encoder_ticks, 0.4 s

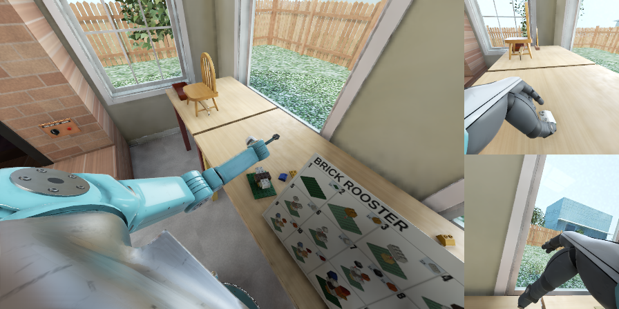R joints 31 13 13 128 -6 -78 41, 571 -393 313, 70 1 -71, 51 -70 50, 96, tips 15 -12 123, 21 106 124, 4 106 125. L joints 45 8 -22 62 -25 -61 116, 706 276 39, 62 -16 -76, -25 -97 0, 29, tips 15 -16 124, 15 -77 125, 7 -44 74. Torso joints 251. Base. Head 36 46. Camera 156 47 584, 56 41 -72, 59 -81 0
2400,2191,2200,3504,1977,1164,2514,96,15,-12,123,21,106,124,4,106,125,2556,2143,1796,2750,1766,1356,3364,29,15,-16,124,15,-77,125,7,-44,74,251,0,0,2048,2458,2572

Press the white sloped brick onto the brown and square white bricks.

2399,2190,2200,3503,1977,1164,2514,96,15,-12,123,21,106,124,4,106,125,2556,2143,1796,2743,1764,1362,3366,29,15,-16,124,15,-77,125,7,-44,74,251,0,0,2048,2458,2573
